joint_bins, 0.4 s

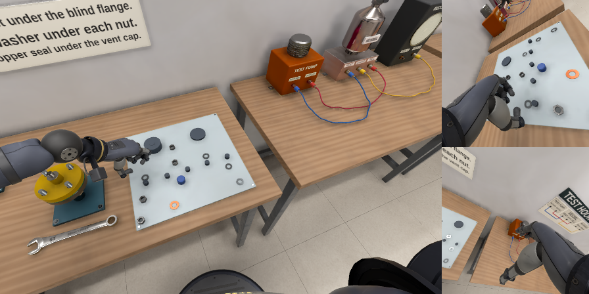R joints 132 59 -86 101 -86 98 -138, 479 -293 509, 0 0 -100, 100 0 0, 96, tips 15 -12 123, 21 106 124, 4 106 125, -13 107 122, -28 104 102. L joints 73 59 -96 108 78 -37 -4, 500 185 57, -1 0 -100, -60 80 0, 16, tips 17 -25 105, 18 -67 105, 6 -43 73, -10 -40 65, -21 -39 58. Torso joints 744. Camera 124 -13 602, 60 -10 -79, -17 -99 0

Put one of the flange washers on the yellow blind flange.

128 128 128 128 128 128 128 255 128 128 128 128 128 128 128 128 128 128 128 128 128 128 128 122 120 120 119 121 140 128 53 128 130 129 127 125 130 128 128 129 128 128 129 128 128 128 128
